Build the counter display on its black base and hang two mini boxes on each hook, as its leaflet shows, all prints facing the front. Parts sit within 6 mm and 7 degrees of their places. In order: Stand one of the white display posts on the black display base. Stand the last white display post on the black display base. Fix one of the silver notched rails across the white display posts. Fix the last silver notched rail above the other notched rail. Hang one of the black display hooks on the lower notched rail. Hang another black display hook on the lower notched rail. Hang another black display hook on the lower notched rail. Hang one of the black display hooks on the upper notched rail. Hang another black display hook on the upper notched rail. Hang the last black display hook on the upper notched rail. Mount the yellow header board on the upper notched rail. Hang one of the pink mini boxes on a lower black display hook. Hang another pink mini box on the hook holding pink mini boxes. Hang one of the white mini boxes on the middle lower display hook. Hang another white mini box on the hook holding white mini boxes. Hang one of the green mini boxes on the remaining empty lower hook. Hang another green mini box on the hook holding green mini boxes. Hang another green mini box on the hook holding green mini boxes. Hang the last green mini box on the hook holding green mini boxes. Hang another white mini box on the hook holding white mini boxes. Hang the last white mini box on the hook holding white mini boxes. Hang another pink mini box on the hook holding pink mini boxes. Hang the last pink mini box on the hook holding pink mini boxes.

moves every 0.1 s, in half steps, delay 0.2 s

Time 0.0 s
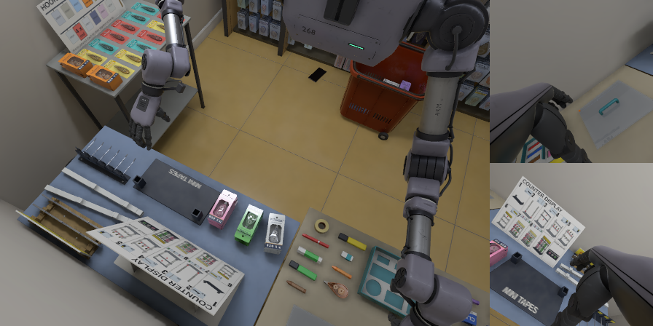C561 R429698382500600500453500412096t515488623i526605624m505606625r484606622l460602603e445628484 L588716237500600500547500588096t515512623i526395624m505394625r484394622l460398603e619673336

hold
R488500500500502500500t500503501i500497501m500496500r500496500l501497501 L496500514500502502500
R468500501502504502500t500507501i499493501m500493500r501493500l501495503 L489502534502506508500
R444500503504508502500t500510501i499490501m500490500r501490500l501493503 L479506560504510514500
R426498501504512502500t500511500i499490500m500489500r501490500l501494503 L476506580506514518500
R414496506504512504500t500510500i499490500m500489500r501490500l501495502 L472506595508516520500
R404494510504514504500t500510500i499490500m500489500r501490500l501494502 L470506603508518522500
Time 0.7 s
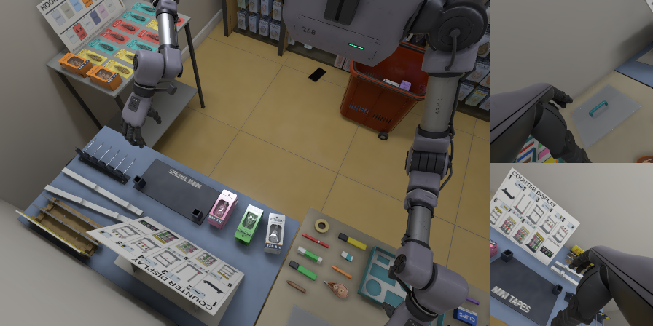C561 R420698383499600502449501414085t515497624i525596626m505598625r485597622l462596606e443626482 L585717246493600502552502585096t515512623i526395624m505394625r484394622l460398603e622675341

R400490516502514504500t500511500i499490500m500489500r501489500l502492502 L468504607508518524500
R400486518502514504500t500511500i499490500m500489500r501489500l502491501 L470500607508518524500
R404484522502514504500t500511500i499490500m500489500r501489500l502490501 L472498605508516524500
R404482524500514504500t500510500m500495500r501494500l502490500 L474498607508516522500
R405478530500514504500t500502500i500495500m500495500r500495500l501495500 L474496607508516522500
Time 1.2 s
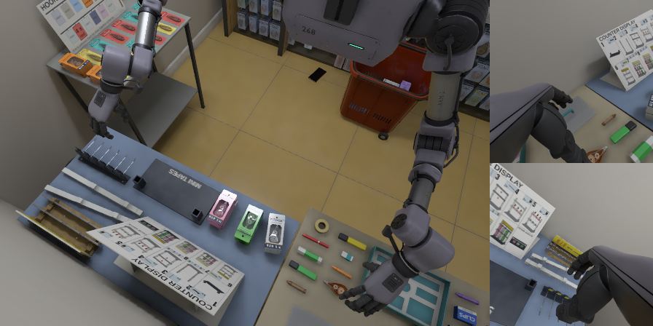C561 R394695386497600505438502421052t515513624i523580626m505580625r486580622l464584609e440623478 L576718274475596510564508576096t515512623i526395624m505394625r484394622l460398603e636679359

R409478532500514504500t500502500i500496500m500496500r500496500l501495500 L474494607508516522500
R417478532500512504500t500499500i500498500m500499500l501496500 L478492606508516522500
R425478533498512504500t501511498i499493498m500498499 L480492608508516522500
R441480529498510504500t500501500i500499500m500499500l500499500 L482490606508516522500
R458486521498506504500t500502500i500499500l500499500 L482488608508516522500
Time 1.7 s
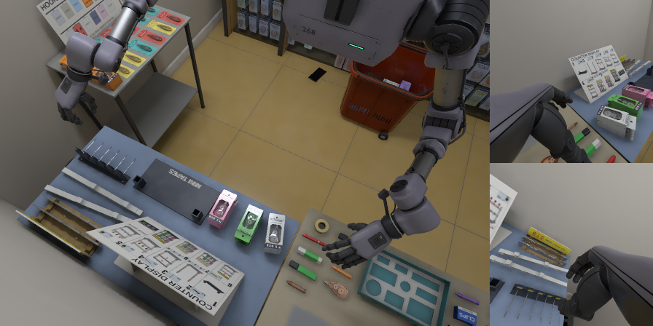C561 R369689395496600505429500430039t515519624i523573626m505573625r487572622l466574609e437623474 L569716303459589521572517567096t515512623i526395624m505394625r484394622l460398603e647678377

R478492510t499497501i500503501 L486486604508514522500
Ri500501500 L486484604508512522500
R498500500 L488482608510514522500
L490482606508514520500
L494480602508512520500
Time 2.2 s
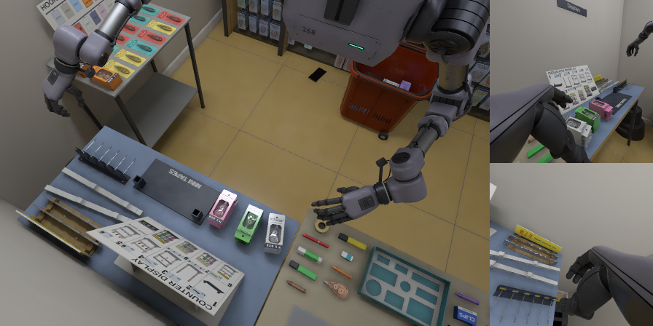C561 R361687398494600504426498432036t515521624i523572626m505572625r487572622l467572609e436622473 L564711333446578533576527559096t515512623i526395624m505394625r484394622l460398603e655673394

L494478606508512520500
R500500500 L496476608508512520500
L498474606508512522500
L502472604508510522500
L504470606508510520500
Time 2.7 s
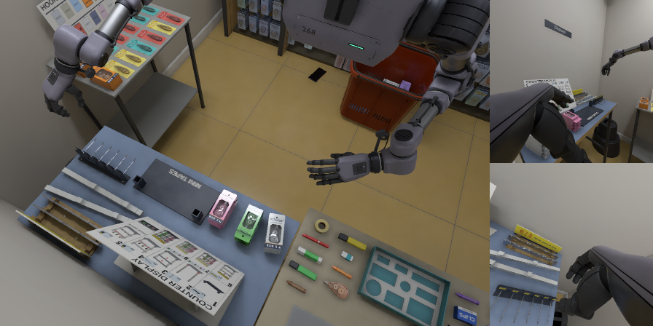C561 R361687399494600504426498432036t515521625i523572625m505572625r487572622l467572609e437622473 L562705362438565544577537552096t515512623i526395624m505394625r484394622l460398603e659664412

L506472598508510518500
L506472590508510518500
L507476574506508516500
L507482554504506512500
L505490530
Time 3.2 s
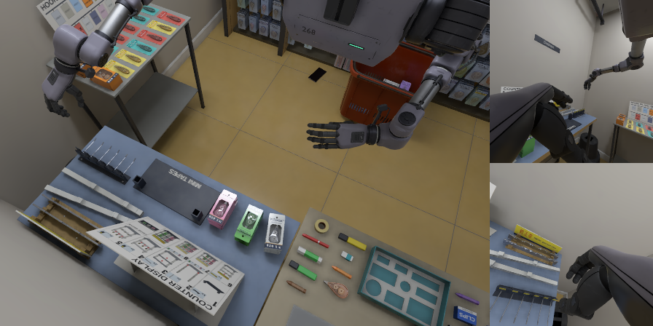C561 R361687398494600504426498432036t515521625i523572625m505572625r487572622l467572609e437622473 L563696389432550554573547549096t515512623i526395624m505394625r484394622l460398603e660652429

L502496514502502504500
L500500502
hold
hold
B498499504
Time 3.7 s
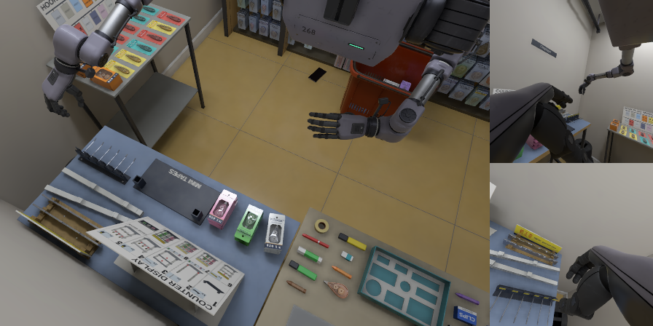C561 R361687398494600504426498432036t515521625i523572625m505572625r487572622l467572609e437622473 L564694395431546556572550548096t515512623i526395624m505394625r484394622l460398603e660648433

B491497515
B482493529
B474490543
B467487555
B463485563
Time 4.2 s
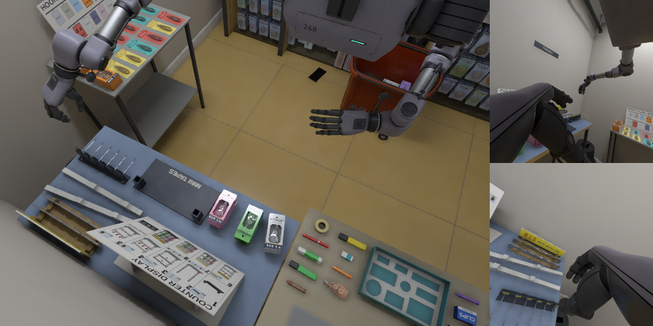C561 R364687391494600503431498428036t515521625i523572625m505572625r487572622l467572609e435622471 L566694400428546552569550552096t515512623i526395624m505394625r484394622l460398603e660649440

B459483569
B456481574
B458482571
B460483568
B464485562
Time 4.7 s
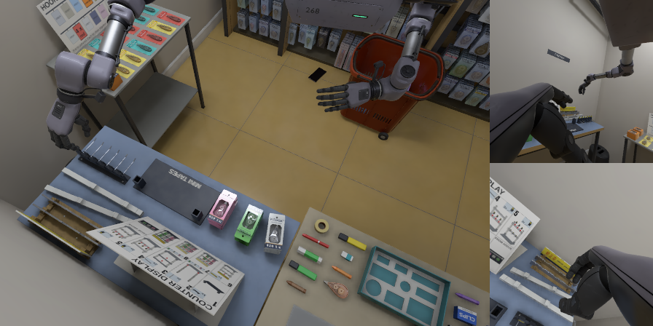C561 R377687365493600502451498413036t515521625i523572625m505572625r487572622l467572609e427623460 L571694425417546532554550568096t515512623i526395624m505394625r484394622l460398603e652648485

B469488552
B475490542
B483493529
B492497514
hold
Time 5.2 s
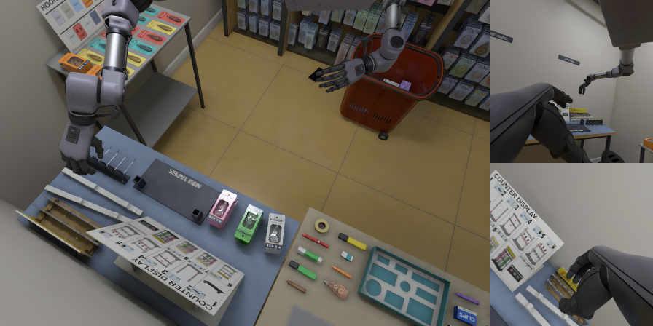C561 R393687347493600501470498405036t515521625i523572625m505572625r487572622l467572609e422623449 L570694445412546514539550577096t515512623i526395624m505394625r484394622l460398603e636648523

hold
hold
hold
hold
hold
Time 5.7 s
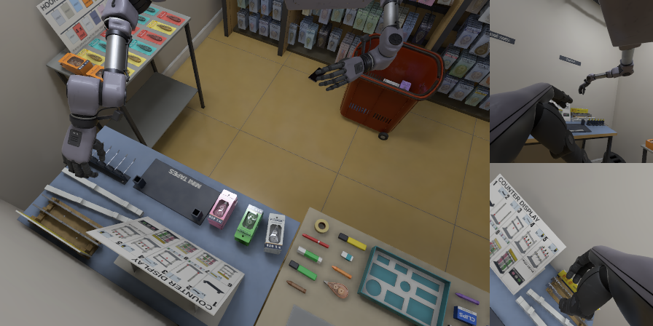C561 R394687346493600500471498404036t515521625i523572625m505572625r487572622l467572609e421622448 L570694445412546513538550578096t515512623i526395624m505394625r484394622l460398603e634649527

R500506500e500506500 L500506500e500506500
R500516500e500516500 L500516500e500516500
R500526500e500526500 L500524500e500526500
R500534500e500534500 L500532500e500534500
R500540500e502544500 L500542500e500540500
R500548500e506560500 L500550500e496544498
R500550500e506560500 L500548500e496544498
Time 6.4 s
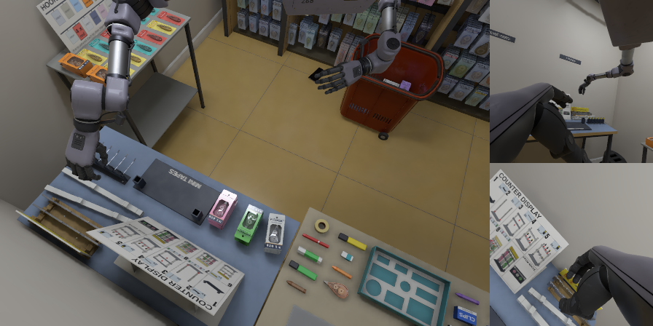C561 R394692346493600500471498404036t515521625i523572625m505572625r487572622l467572609e421628448 L570700445412546513538550578096t515512623i526395624m505394625r484394622l460398603e634654527

R500542500e502544500 L500540500e500540500
R500538500e500538500 L500540500e502540500
R500538500e500540500 L500540500e500540500
R500538500e500540500 L500538500e500538500
R500536500e500536500 L500534500e500536502
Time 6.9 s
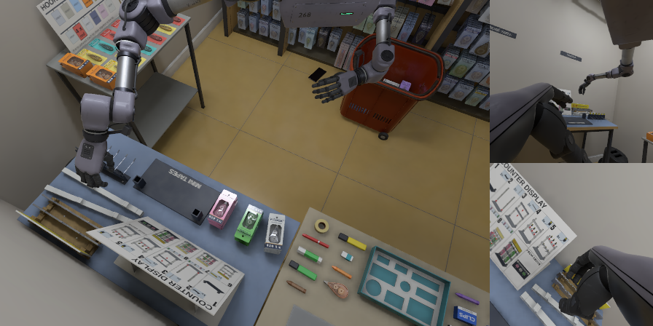C561 R394704346493600500471498404036t515521625i523572625m505572625r487572622l467572609e422642448 L570712445412546513538550578096t515512623i526395624m505394625r484394622l460398603e633665526

R500538500e500540500 L500538500e500538500
R500540500e500542500 L500540500e500538500
R500538500e500538500 L500538500e500538500
R500536500e498536500 L500538500e502538502
R500536500e498534500 L500536500e502538502
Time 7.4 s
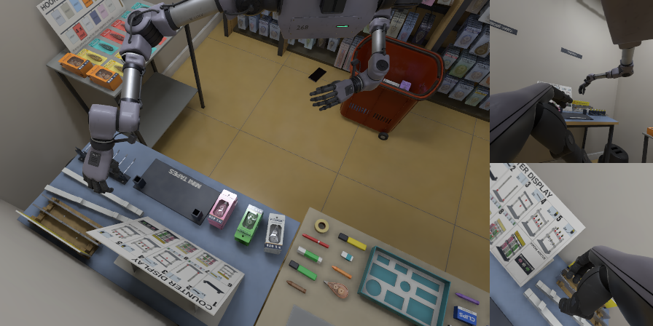C561 R394715346493600500471498404036t515521625i523572625m505572625r487572622l467572609e422653448 L570723445412546513538550578096t515512623i526395624m505394625r484394622l460398603e633676526

R500540500e500540500 L500538500e500538500
R500538500e500540500 L500538500e500538500
R500536500e500536500 L500538500e500538500
R500538500e500538500 L500538500e500538500
R500536500e500536500 L500536500e502536502
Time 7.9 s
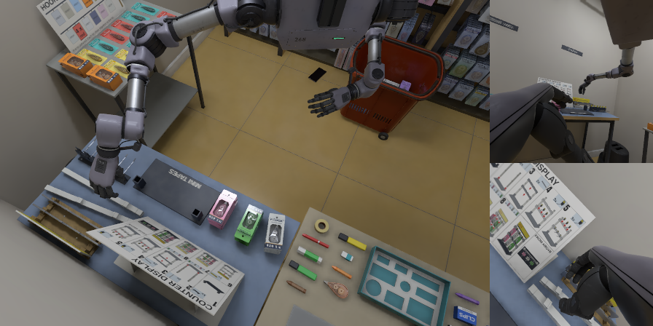C561 R394726346493600500471498404036t515521625i523572625m505572625r487572622l467572609e422663448 L570733445412546513538550578096t515512623i526395624m505394625r484394622l460398603e633687526

R500538500e500538500 L500538500e502538502
R500538500e500540500 L500538500e500540500
R500540500e500542500 L500540500e500540500
R500540500e500542500 L500540500e500540500
R500538500e498536500 L500538500e500538502
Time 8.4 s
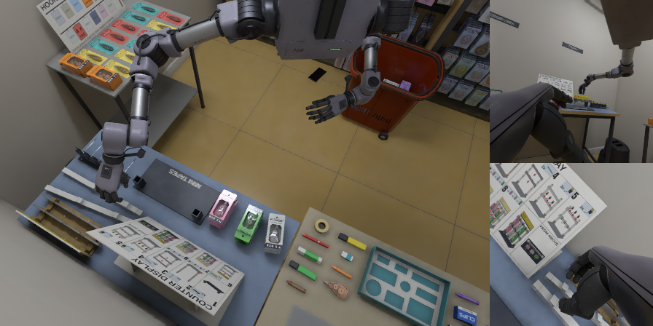C561 R394736346493600500471498404036t515521625i523572625m505572625r487572622l467572609e422673448 L570744445412546513538550578096t515512623i526395624m505394625r484394622l460398603e633697526

R500536500e498532500 L500536500e502538502
R500530500e496524500 L500532500e504536502
R500524500e494512500 L500524500e504528504
R500514500e496506500 L500514500e502516502
Re500504500 Le500506500
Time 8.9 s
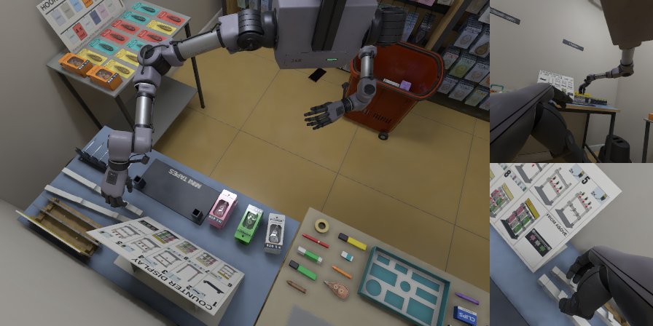C561 R394746346493600500471498404036t515521625i523572625m505572625r487572622l467572609e422683448 L570754445412546513538550578096t515512623i526395624m505394625r484394622l460398603e634708526

hold
hold
hold
R478500506500504500500
R454498513500506500500 L500500500
R432498519498510500500
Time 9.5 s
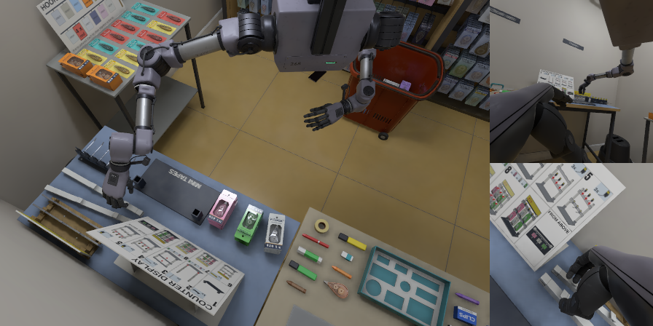C561 R394748346493600500471498404036t515521625i523572625m505572625r487572622l467572609e421683448 L570756445412546513538550578096t515512623i526395624m505394625r484394622l460398603e634710527

R415498528498512498500
R405502536496514498500
R405504540494516498500
R421514538492514498500
R445524529492510498500
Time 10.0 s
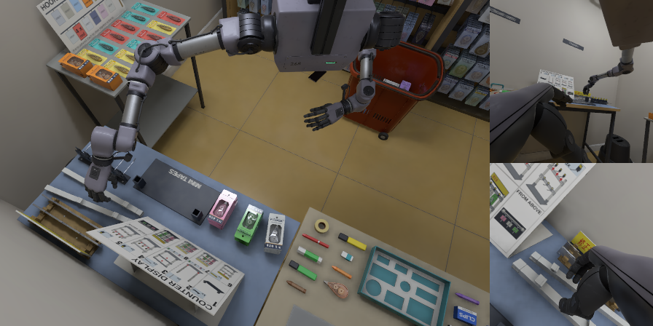C561 R375747352494600499462497408036t515521625i523572625m505572625r487572622l467572609e420679447 L570756445412546513538550578096t515512623i526395624m505394625r484394622l460398603e634710527

R466532521494508498500
R482536512494506500500
R494544506
R498552502
R502548500500500500500
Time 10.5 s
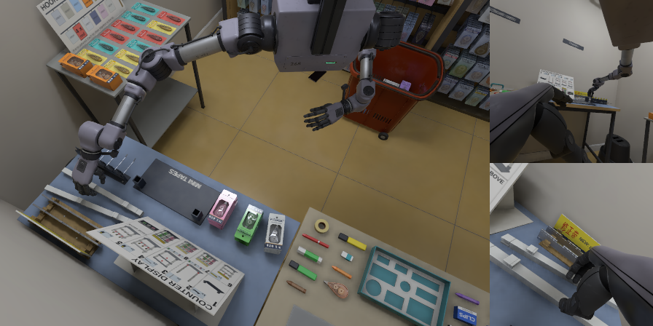C561 R361754359496600493453492412036t515521625i523572625m505572625r487572622l467572609e422687447 L570756445412546513538550578096t515512623i526395624m505394625r484394622l460398603e634710527

R502536498
R500520500
hold
R500500500
Rt500502500i500498500m500498500r500498500l500498500
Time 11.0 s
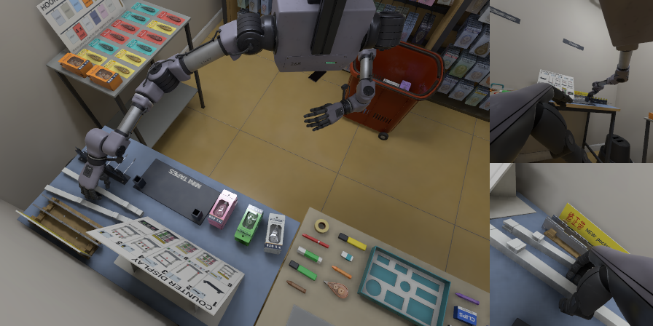C561 R361765359496600492453491412036t515521625i523572625m505572625r487572622l467572609e427698443 L570756445412546513538550578096t515512623i526395624m505394625r484394622l460398603e634710527

Rt500506500i500495500m500495500r500495500l501495500
Rm500495500r500495500
Rt500505500i500495500m500495500r500495500l501495500
Rt500505500i500495500m500495500r500495500l501495500
Rt500505500i500495500m500495500r500495500l501495500
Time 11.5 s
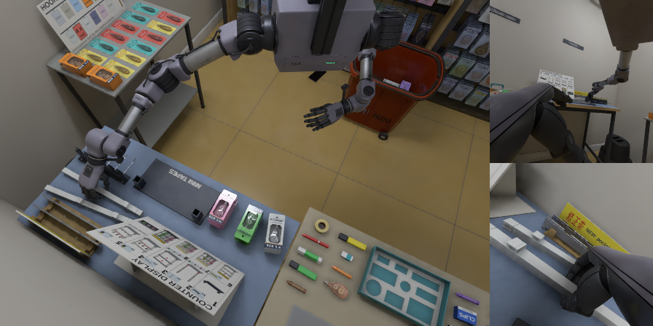C561 R361764359496600492453491412026t515527625i522567625m505567625r487567622l468568609e427698443 L570756445412546513538550578096t515512623i526395624m505394625r484394622l460398603e634710527

Rt500505500i499495500m500495500r500495500l501495500
Rt500500499i500499500m500495500r500494500l501495500
Rt501514495i499493497m500497498r500498499l500499500
Rt503529489i499487495m500494497r500496498l500498500
Rt505540481i498481492m500492495r500495498l500498499
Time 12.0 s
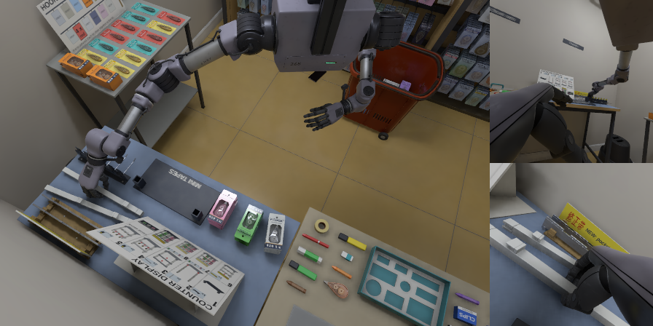C561 R361764359496600492453491412018t515529625i522562626m505561626r488561622l469561610e427698443 L570756445412546513538550578096t515512623i526395624m505394625r484394622l460398603e634710527

Rt505538482r500495498l500497499
Rm500491496l500497499
Ri498480492l499499500
Rl499499500
R498496498l499499500
R498484500
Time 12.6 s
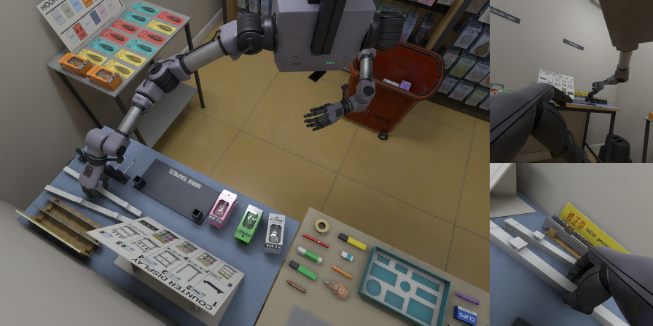C561 R361765359496600492453491412014t515532624i522561625m505561625r488561621l469561609e427698443 L570756445412546513538550578096t515512623i526395624m505394625r484394622l460398603e634710527

R498468500m500490496l499498500
R496452500l499498500
R498444500l499498500
R498456498500504498500r500496499l499498499
R496470496500508498500l499497499
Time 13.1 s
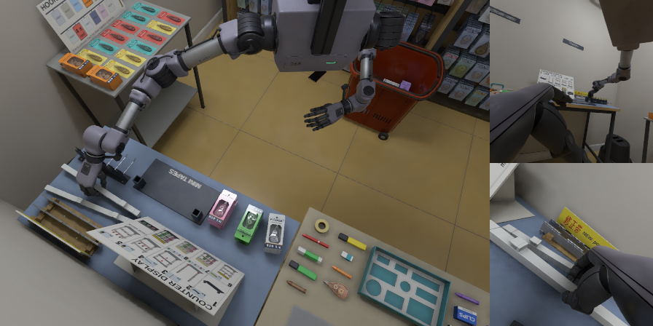C561 R361759359496600492453491412014t515533624i522561625m505561625r488561621l469561609e424692446 L570756445412546513538550578096t515512623i526395624m505394625r484394622l460398603e634710527

R492472492498514496500l499498500
R484466488496520496500l498499500
R480458482494526496500r500495498l498499500
R482452478490532496500l499498500
R486450474486534498500l498498500
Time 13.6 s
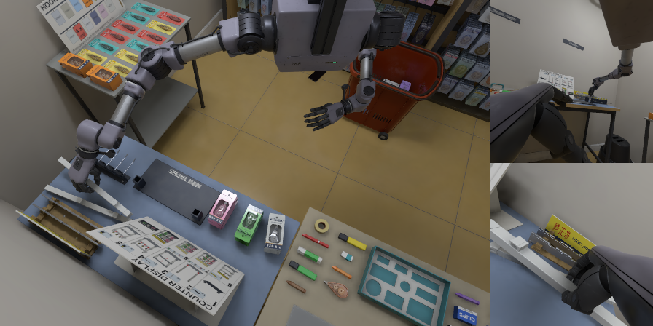C561 R359749358497600491444491418014t515532624i522561625m505561625r488561622l469561609e422684446 L570756445412546513538550578096t515512623i526395624m505394625r484394622l460398603e634710527

R489450470484534498500r500496499l498498500
R495452468484532498500l498498499
R499452466482530498500l498498499
R505452466478530500500r500495498l498498500
R509452466476530500500l498500500
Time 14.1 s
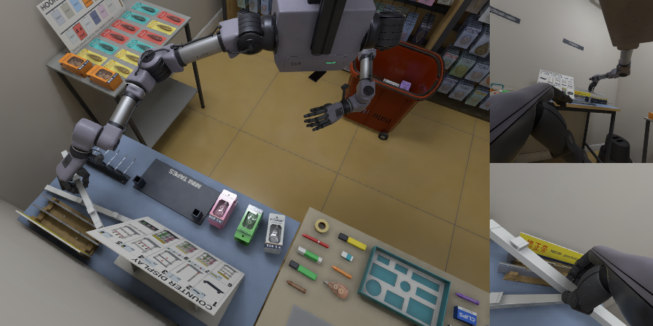C561 R356736350496598480421484440014t515532624i522561625m505561625r488561622l469561609e422686444 L570756445412546513538550578096t515512623i526395624m505394625r484394622l460398603e634710527

R515452468476530500500l498499500
R523452466474528500500l498498500
R533456465474524502500r500496499l498499500
R545456465472524505500l498499500
R559456465470522505500l498498500
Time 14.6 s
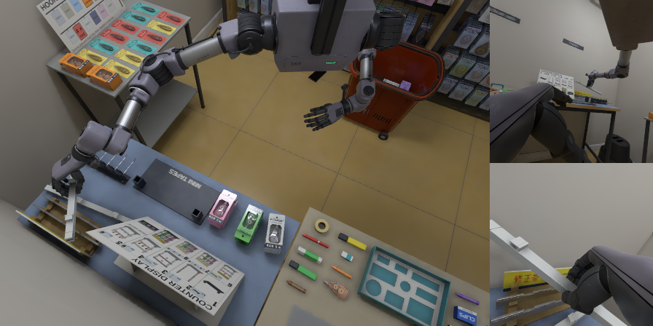C561 R359722340487591461408474469014t515532624i522561625m505561625r488561621l469561609e423689442 L570756445412546513538550578096t515512623i526395624m505394625r484394622l460398603e634710527

R571460467470520505500r500495498l498498500
R581464468468516507500l498498500
R588468474466514507500l498498499
R596472482466512507500l497498499
R600474486466510507500m500491496r500496499l497498500
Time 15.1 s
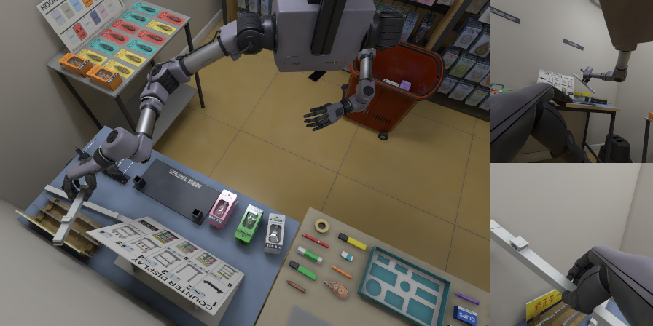C561 R376710331474576441407465496014t515532624i522561625m505561625r488561621l469561609e428699440 L570756445412546513538550578096t515512623i526395624m505394625r484394622l460398603e634710527

R604476492466510507500l497500500
R606476498464508507500l497500500
R604480504466506507500l497499500
R604480508466506507500r500495498l497499500
R606478510466506507500l497499500
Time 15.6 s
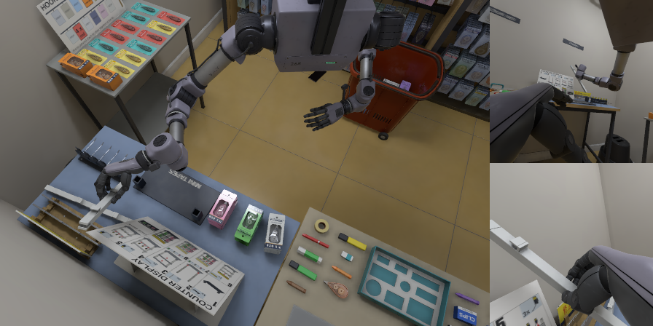C561 R403702327462551423410461519014t515532624i522561625m505561625r488561622l469561609e442718435 L570756445412546513538550578096t515512623i526395624m505394625r484394622l460398603e634710527

R604478512466504505500l497499500
R602480514468504505500l497499500
R602480516468504505500r500496499l497499500
R604482518466504503500 L500500500
R604484520466504503500
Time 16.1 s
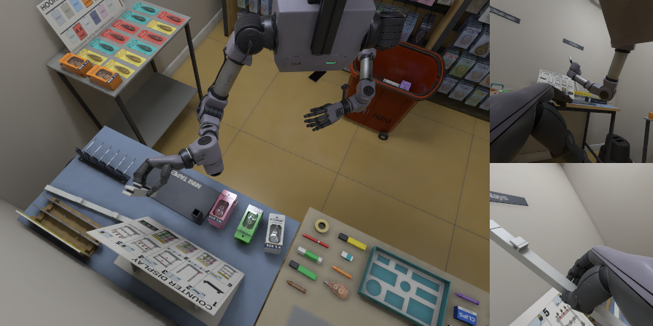C561 R431694331455523414413465536014t515532624i522561625m505561625r488561621l469561609e468736431 L570756445412546513538550578096t515512623i526395624m505394625r484394622l460398603e634710527

R600492518468504501500
R590502516470504501500
R570516511474504500500
R548528507478502498500
R524534504486500498500
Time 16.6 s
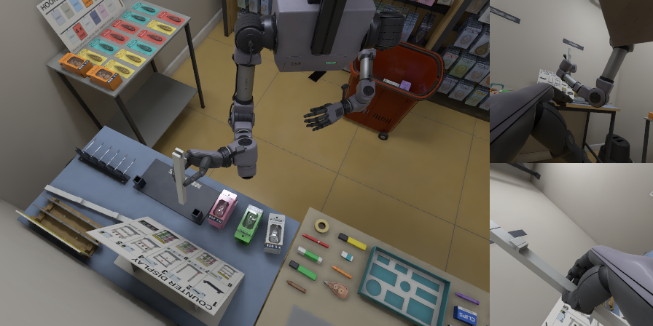C561 R458690337450495414416478550014t515532624i522561625m505561625r488561622l469561609e500744431 L570756445412546513538550578096t515512623i526395624m505394625r484394622l460398603e634710527

R510534500494500498500
R504532498
R502532498
R500524498
R498512498
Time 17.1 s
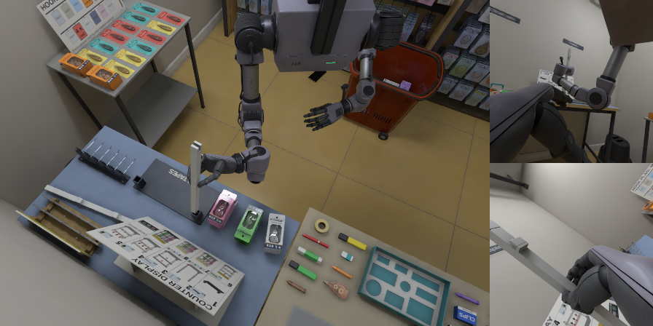C561 R465697338448485416417485554014t515532624i522561625m505561625r488561622l469561609e507745435 L570756445412546513538550578096t515512623i526395624m505394625r484394622l460398603e634710527

hold
hold
R500500500
hold
hold
hold
